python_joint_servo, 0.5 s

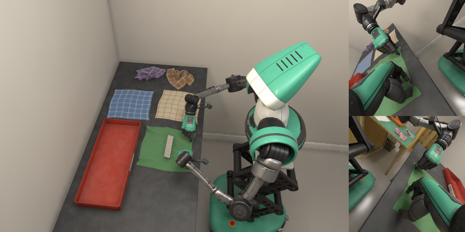R joints 35 43 -42 112 78 -75 -45, 396 -86 865, 0 0 -100, 0 100 0, 31, tips 15 15 124, 15 78 125, 6 43 74, -10 40 66, -21 39 60. L joints 23 34 -24 112 71 -88 -51, 396 109 864, 0 0 -100, 0 100 0, 9, tips 16 -30 122, 16 -64 123, 7 -44 71, -10 -40 62, -21 -39 56. Torso joints 276. Base. Camera 352 1015 2229, 9 -67 -74, -99 -12 0
right.servo_j([0.605, 0.754, -0.726, 1.947, 1.354, -1.309, -0.786])
right.gripper.move(0.031)
right.move_thumb(0.015, 0.015, 0.124)
right.move_index(0.015, 0.078, 0.125)
right.move_middle(0.006, 0.043, 0.074)
right.move_ring(-0.010, 0.040, 0.066)
right.move_little(-0.021, 0.039, 0.060)
left.servo_j([0.402, 0.594, -0.426, 1.947, 1.234, -1.529, -0.895])
left.gripper.move(0.009)
left.move_thumb(0.016, -0.030, 0.122)
left.move_index(0.016, -0.064, 0.123)
left.move_middle(0.007, -0.044, 0.071)
left.move_ring(-0.010, -0.040, 0.062)
left.move_little(-0.021, -0.039, 0.056)
torso.move(0.276)
base.move(0.000, 0.000, 0.000)

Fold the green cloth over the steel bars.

right.servo_j([0.605, 0.753, -0.727, 1.946, 1.354, -1.310, -0.786])
right.move_thumb(0.015, 0.014, 0.124)
right.move_index(0.015, 0.077, 0.126)
left.gripper.move(0.011)
left.move_thumb(0.015, -0.029, 0.124)
left.move_index(0.016, -0.066, 0.124)
left.move_middle(0.007, -0.044, 0.066)
left.move_ring(-0.010, -0.041, 0.060)
left.move_little(-0.021, -0.040, 0.054)
